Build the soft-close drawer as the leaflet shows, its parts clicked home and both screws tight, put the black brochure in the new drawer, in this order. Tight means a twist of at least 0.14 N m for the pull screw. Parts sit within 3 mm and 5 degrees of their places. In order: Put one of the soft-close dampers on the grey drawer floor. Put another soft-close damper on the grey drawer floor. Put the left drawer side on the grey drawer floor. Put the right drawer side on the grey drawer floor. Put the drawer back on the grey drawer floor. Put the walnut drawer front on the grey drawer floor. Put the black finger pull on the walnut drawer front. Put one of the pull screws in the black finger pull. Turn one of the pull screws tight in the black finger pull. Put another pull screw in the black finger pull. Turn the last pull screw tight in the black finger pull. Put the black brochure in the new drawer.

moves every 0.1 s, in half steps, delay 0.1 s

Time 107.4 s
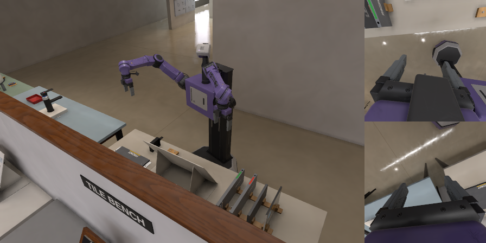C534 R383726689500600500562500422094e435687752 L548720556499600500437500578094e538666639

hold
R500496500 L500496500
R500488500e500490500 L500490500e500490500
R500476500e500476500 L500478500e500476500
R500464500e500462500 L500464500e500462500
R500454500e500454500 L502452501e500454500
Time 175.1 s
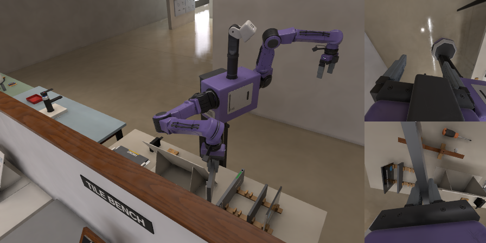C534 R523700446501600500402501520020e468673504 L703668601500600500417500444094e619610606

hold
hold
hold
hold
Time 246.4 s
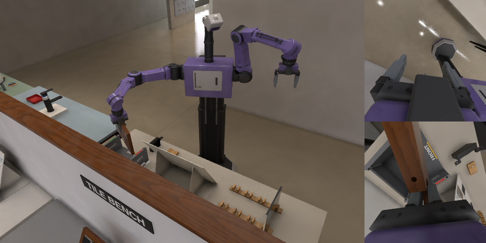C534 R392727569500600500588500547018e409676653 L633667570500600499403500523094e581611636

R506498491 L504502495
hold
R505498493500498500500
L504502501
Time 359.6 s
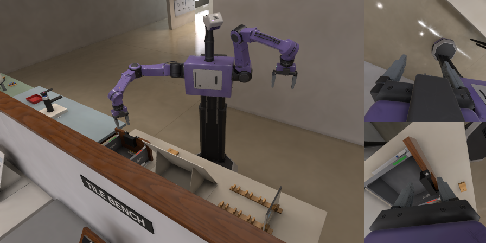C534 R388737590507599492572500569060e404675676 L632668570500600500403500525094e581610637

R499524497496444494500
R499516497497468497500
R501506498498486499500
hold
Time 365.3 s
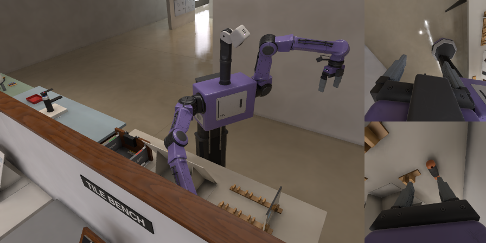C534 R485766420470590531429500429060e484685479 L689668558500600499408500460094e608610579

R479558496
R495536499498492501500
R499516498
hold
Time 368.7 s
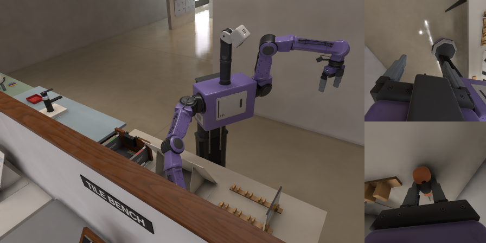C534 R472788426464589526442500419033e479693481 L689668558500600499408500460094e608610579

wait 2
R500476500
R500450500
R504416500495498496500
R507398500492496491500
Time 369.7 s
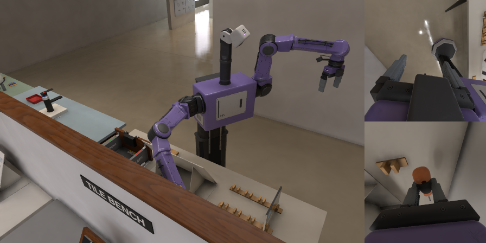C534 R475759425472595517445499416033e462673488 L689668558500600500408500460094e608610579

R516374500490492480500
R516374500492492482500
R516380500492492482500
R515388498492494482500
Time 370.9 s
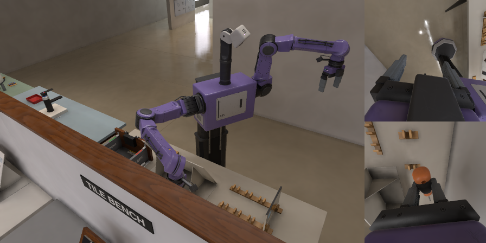C534 R485723425499600500455499411033e448665500 L689668558500600500408500460094e608610579

hold
B497500498
B491500491
B480500482
B469501474
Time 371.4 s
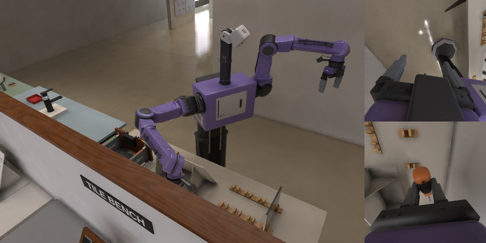C534 R480724428499600500452499412033e443665508 L688668555500600500407500463094e606610580

B459501468
R494494509 L494496509 B451501461
B444501453
R501496504 B438502445
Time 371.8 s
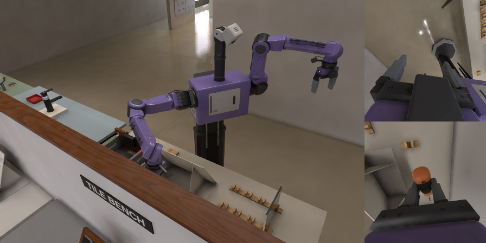C534 R454723455499600500442500418033e427665540 L676668556500600500403500474094e598610591

R500498503 L501500502 B433502438
R497498506 B430503434
B430503431
B431503431
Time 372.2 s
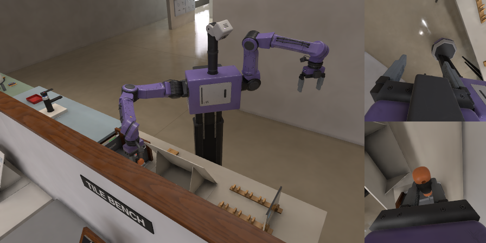C534 R422723502499600500428500431033e410665592 L658668559500600500400500493094e588610609

B433503434
R505498496502500501500 B436503436
B442502441
B450502449
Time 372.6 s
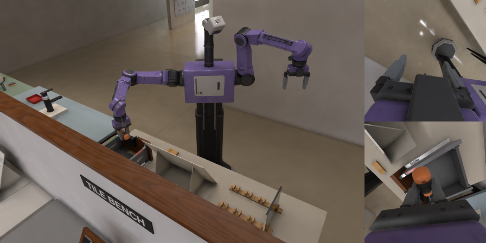C534 R399723554499600500416499446033e405665643 L642668566500600499401500512094e583610627

B458501457
B467501466
R503502493 B477500477
B489500487
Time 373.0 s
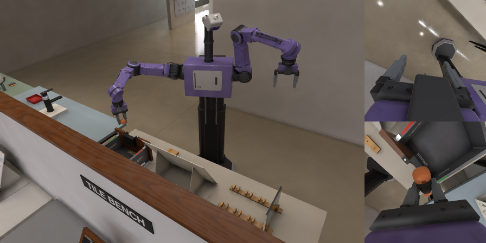C534 R390723587499600500410499456033e406665670 L633667571500600499403500523094e581610637

R504502491 L504502495
hold
hold
hold
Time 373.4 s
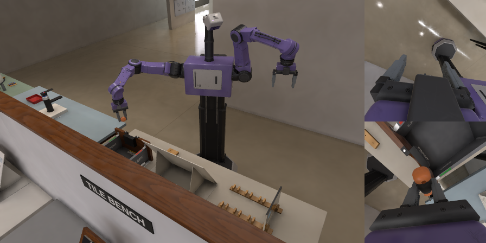C534 R390723589499600501410500456033e406665671 L633668571500600500403500524094e581610637

hold
hold
hold
hold
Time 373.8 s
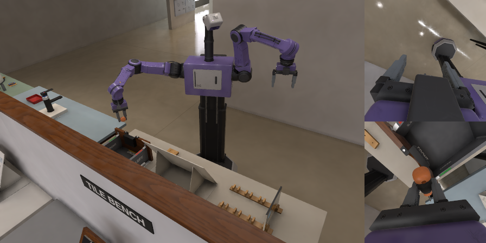C534 R390723590499600501410499457033e406665672 L632667571500600499403500524094e581610637

R507492492491496496500
R517480490480492490500
R528468483468488483500
R535458477459484477500
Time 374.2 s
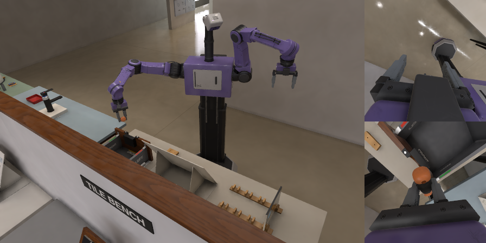C534 R391721588503600494411499454033e405667676 L632668570500600500403500524094e581610637

R540452471453482473500
R542450470452480468500
R546450471453480466500
R545448473453480466500
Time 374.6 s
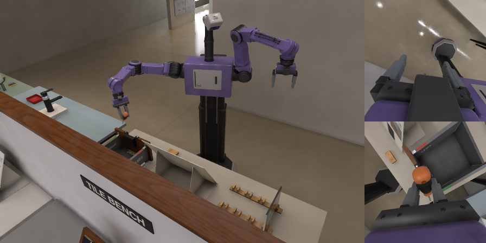C534 R399713583521592468417500444033e404672683 L632668571500600500403500524094e581610637

R545446475454480464500
R545446475455480463500
R545452475457480461500
R546462477461482463500
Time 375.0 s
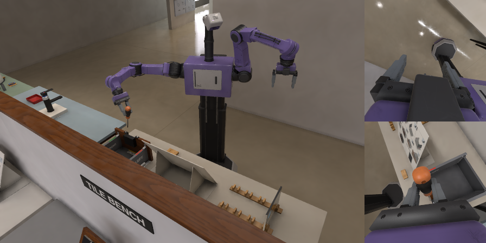C534 R407704579545573448424500434033e404676687 L632668571500600500403500524094e581610637

R538482481468486468500
R529500486475490475500
R518520492484492485500
R510530496492496493500
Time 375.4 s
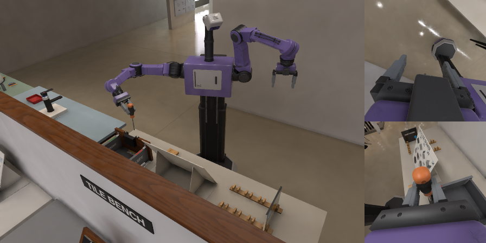C534 R413701575561553441430500428033e404677688 L632668571500600500403500524094e581610637

R503524499
hold
hold
hold
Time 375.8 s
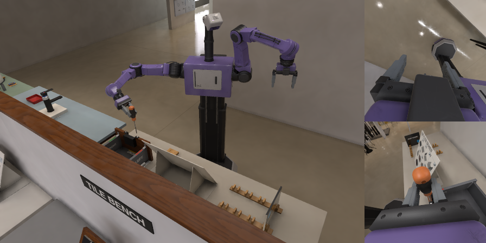C534 R414705575563550441431500427033e404678688 L632668571500600500403500524094e581610637

R502500501
hold
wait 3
R497510503498500499500
R493522506499500497500
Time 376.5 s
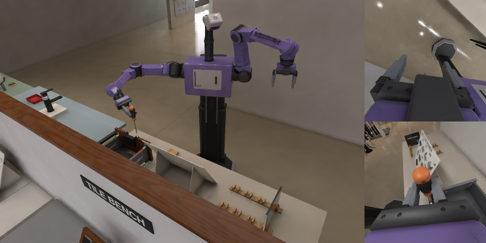C534 R414705575563550441431500427033e404678688 L632668571500600500403500524094e581610637

R493528508
R495524507499502497500
R499516504
hold
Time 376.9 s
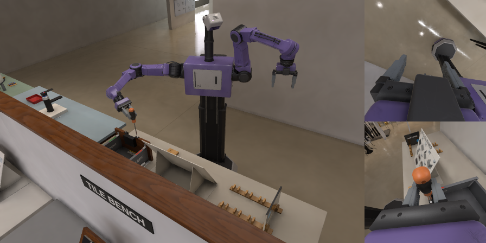C534 R413710576563549440431500428033e404679689 L632668571500600500403500524094e581610637

hold
hold
R501504498
R501508498499498502500
R500514500
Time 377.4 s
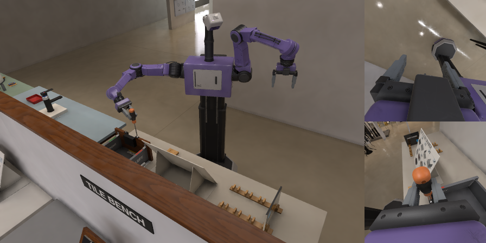C534 R413710576563549440431500428033e404679689 L632668571500600500403500524094e581610637

R500514500502500501500
R500512500502512501500
R501506498500522500500
R500504500498530499500
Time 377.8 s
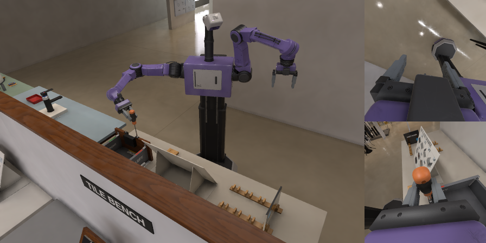C534 R413712576561550438429500430033e404680691 L632668571500600500403500524094e581610637

R498504499498530499500
R498504499500532500500
R499504497500532500500
R499504497500532500500
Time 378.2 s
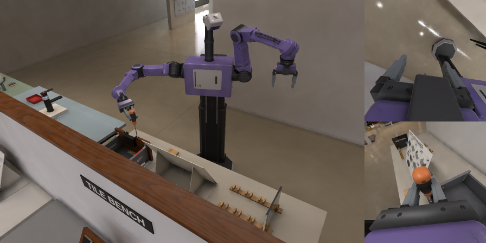C534 R413712576548549427417499445033e406685698 L632668571500600500403500524094e581610637

R496504499501532498500
R496504499501532498500
R496504499501532498500
R496504499500532500500
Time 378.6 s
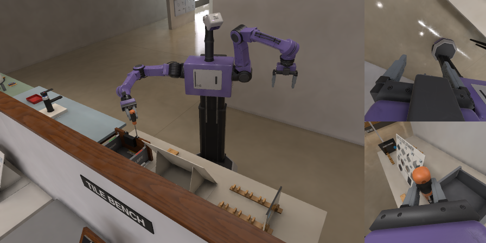C534 R413712576533549420408500462033e407688703 L632668571500600500403500524094e581610637

R498504499500532500500
R498502499500522500500
R496502499501516498500
hold
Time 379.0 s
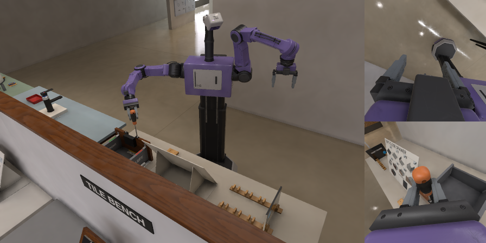C534 R413712576522549416403499475033e408689705 L632668571500600500403500524094e581610637

R496502499
hold
R498502499500504500500
R498500499500500500500
R498494499500494500500
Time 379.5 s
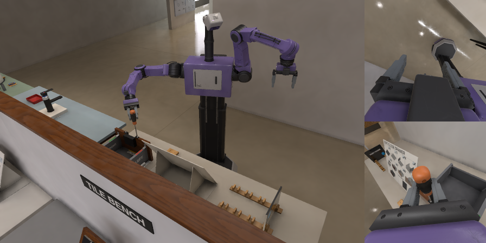C534 R413712575521549415403500475033e408688705 L632668571500600500403500524094e581610637

R498486499500494500500
R498478499
R499478502
hold
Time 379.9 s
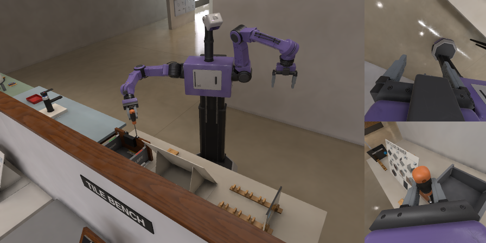C534 R412710575524549416404500473033e408688705 L632668571500600500403500524094e581610637

hold
hold
hold
hold
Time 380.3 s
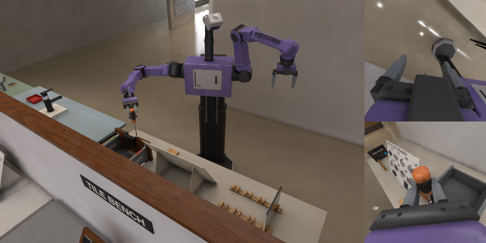C534 R412710575524549416404500473033e408688705 L632668571500600500403500524094e581610637

R499478502
R497458503
R489452506500506500500
R478462513500514500500
